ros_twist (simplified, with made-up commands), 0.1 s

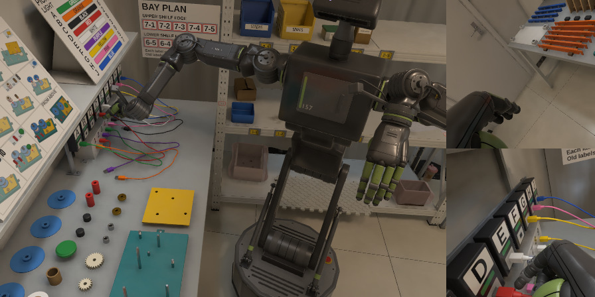R 254 -783 130, 27 -74 -61, -93 -38 4, 7, tips 16 31 124, 16 63 126, 7 43 71, -10 40 63, -21 39 57. L 461 177 372, 0 0 -100, -100 0 0, 96, tips 15 12 123, 21 -106 124, 4 -106 125, -13 -107 122, -28 -104 102. Base. Camera 1153 124 889, -73 -32 -60, -44 90 6

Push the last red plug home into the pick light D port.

right_twist: {linear: {x: 0.000, y: 0.000, z: 0.000}, angular: {x: 0.00, y: 0.00, z: 0.00}}
right_gripper: {position: 0.007}
right_thumb: {thumb_x: 0.000, thumb_y: 0.000, thumb_z: 0.000}
right_index: {index_x: 0.000, index_y: 0.000, index_z: 0.000}
right_middle: {middle_x: -0.004, middle_y: 0.000, middle_z: 0.012}
right_ring: {ring_x: 0.001, ring_y: 0.002, ring_z: 0.014}
right_little: {little_x: -0.004, little_y: 0.000, little_z: 0.012}
left_twist: {linear: {x: 0.000, y: 0.000, z: 0.000}, angular: {x: 0.00, y: 0.00, z: 0.00}}
left_gripper: {position: 0.096}
left_thumb: {thumb_x: 0.000, thumb_y: 0.000, thumb_z: 0.000}
left_index: {index_x: 0.000, index_y: 0.000, index_z: 0.000}
left_middle: {middle_x: 0.000, middle_y: 0.000, middle_z: 0.000}
left_ring: {ring_x: 0.000, ring_y: 0.000, ring_z: 0.000}
left_little: {little_x: 0.000, little_y: 0.000, little_z: 0.000}
cmd_vel: {linear: {x: 0.000, y: 0.000}, angular: {z: 0.00}}
